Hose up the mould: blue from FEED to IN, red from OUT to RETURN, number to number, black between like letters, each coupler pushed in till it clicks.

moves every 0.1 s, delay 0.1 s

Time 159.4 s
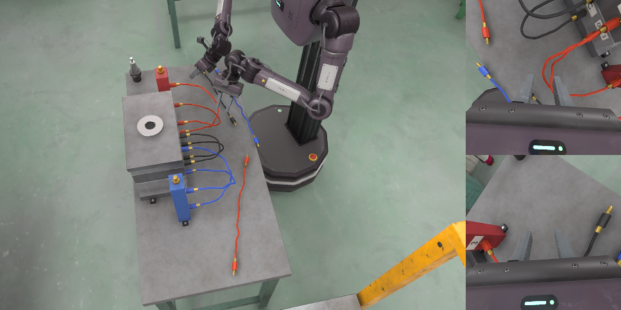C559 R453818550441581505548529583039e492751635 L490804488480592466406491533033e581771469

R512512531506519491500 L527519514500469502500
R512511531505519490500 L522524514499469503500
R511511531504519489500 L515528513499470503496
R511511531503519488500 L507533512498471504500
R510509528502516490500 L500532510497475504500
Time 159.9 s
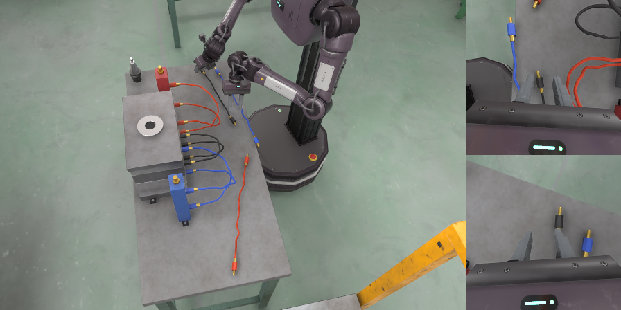C559 R459825567466589531579509561039e513764632 L501817496498591458404487476033e578770467

R508506522501512493500 L496526507497481503500
R505503514500508495500 L496517504499488502500
R503501506500504498500 L499507502500495501500
L501501500500499501500
hold
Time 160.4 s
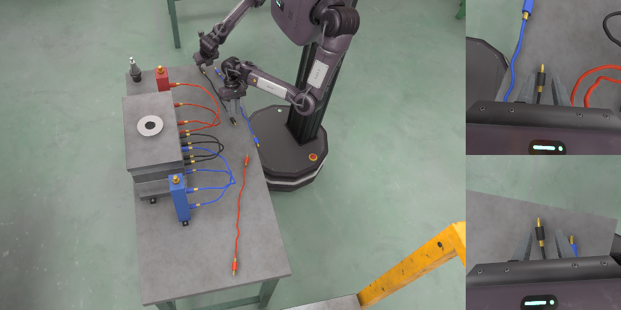C559 R462828576481591537588499547039e524769629 L500827499506589455414482452029e570771472

hold
hold
hold
R498505499502498501500 L500506499501501497500
R495510498503496502500 L499513499503502495500
R496514498502496502500 L498516499502501496500
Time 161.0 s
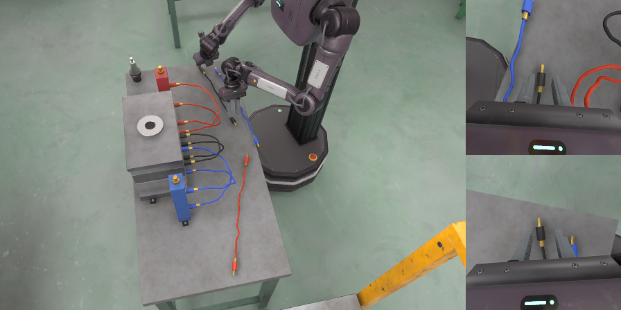C559 R462829576480591538588499548039e523768629 L500828499507589455413483453029e570771473

R499516499 L500516499501500498500
R500514499 L501514500
R501510499 L501511501
L501506500
R501501500
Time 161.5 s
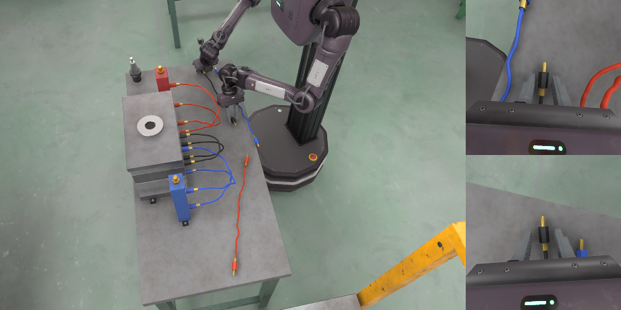C559 R460837575477589539586500551039e519768629 L499837499511590457412488453029e570772477

hold
R501499500500500500462 L501499499500501500472
hold
L501499500500500500500
hold
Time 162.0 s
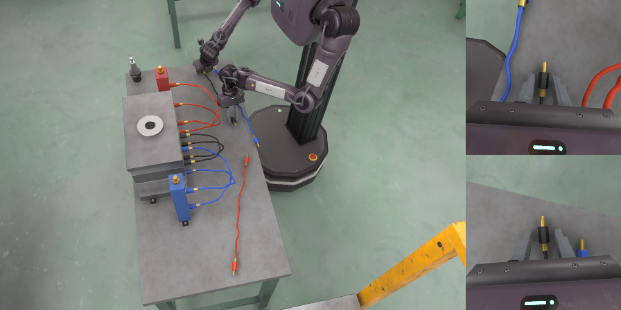C559 R460837575477590538586500551039e519768629 L499837498510590457412488454029e570772476

hold
hold
hold
hold
R500490497500499500500 L503491499500501500500
R499480492500497501500 L506482497501504500500
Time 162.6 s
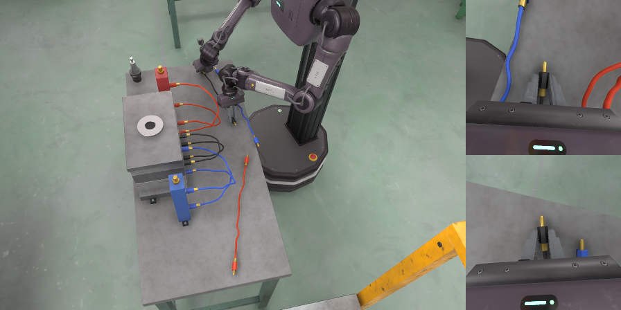C559 R460837575477590538586500551017e519768629 L499837499510590457412488454017e570772477

R496470480499493501500 L510475492502511499500
R493462468498488501500 L512471486503518498500
R491457459497485502500 L506470479504524497500
R490455454496483503500e488505478 L496471473503526496500
R491455451496482503500 L484473469501527495500
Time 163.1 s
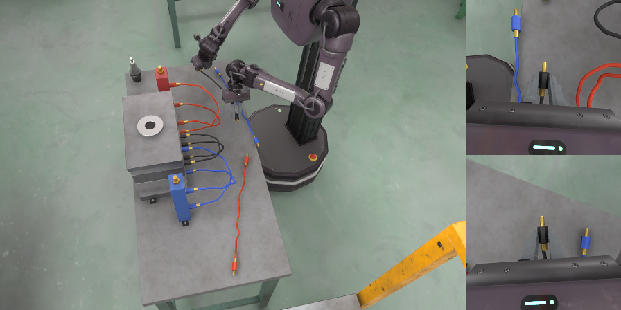C559 R457820562469590531576503565017e515768625 L503824492502592460403492478017e580771469

R493455451496481503500 L475473467500527495500
R495456451496481504500 L471474466499527495500
R497457449496481504500 L470475467499528496500
R499461447496481504500 L470476468499529497500
R501466444495480503500 L472477469499529497500
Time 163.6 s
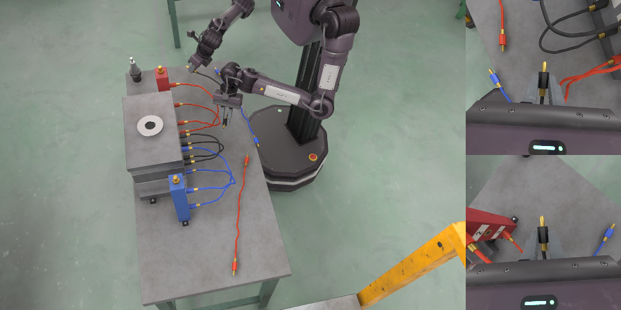C559 R453796534456589511547513587017e508771610 L490809474490592463405502530016e582771470

R503475441495480502500 L473478469498530498500
R504486439495479502500 L474479470498532499500
R505498438496479501500 L475481470497532499500
R507507439496479500500 L477484471496531500500
R507513442496480499500 L479486472496530501500
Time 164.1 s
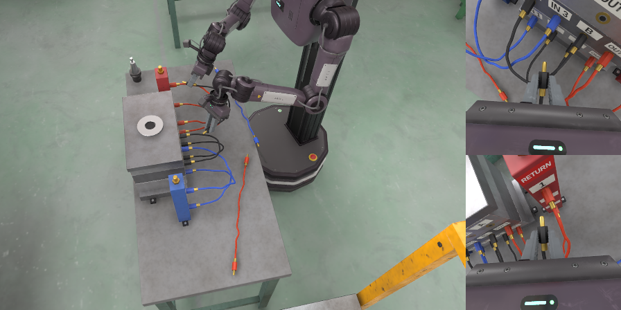C559 R455785501454587486510521597017e504769589 L475798456474592471438507578016e574773478

R508516448497481499500 L482488475497527502500
R507513461498485499500 L487491481497521502500
R505508475498490499500 L492494488498514501500
R503504489 L496496495499507501500
hold
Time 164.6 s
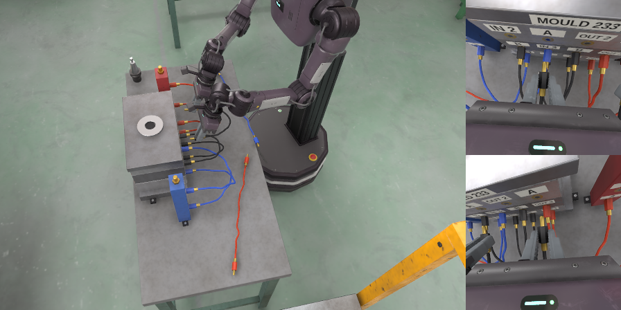C559 R459792475462587469480525595017e504766576 L466793443461590481477510597017e564772484

L501498502
hold
hold
hold
R500500502
hold
